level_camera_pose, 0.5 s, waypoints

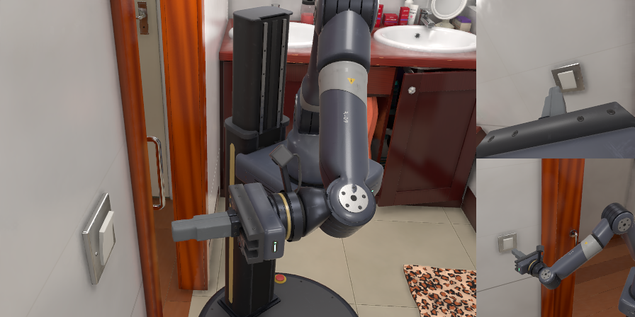R -66 382 472, -97 0 -24, -24 1 97, 0. Camera 1545, 1 50 86, 100 -2 0
R484596368403500476476501597000

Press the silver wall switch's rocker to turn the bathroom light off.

R481596368403500476476501597000
